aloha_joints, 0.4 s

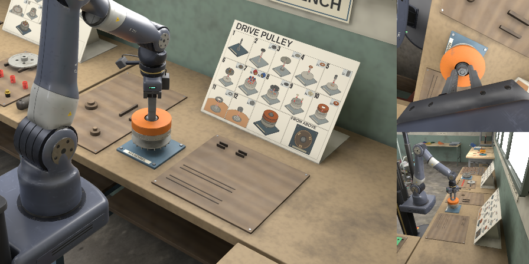R joints 1 19 104 0 57 -133, 415 -11 118, -1 0 -100, 75 67 -1, 27. Torso joints 447. Base. Camera -681 -969 1000, 68 49 -54, 61 -79 5
[0.021, 0.335, 1.815, -0.005, 0.998, -2.318, 0.25, 0.447, 0.000, 0.000, 0.000]

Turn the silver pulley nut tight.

[0.021, 0.334, 1.814, -0.004, 1.001, -2.322, 0.12, 0.447, 0.000, 0.000, 0.000]
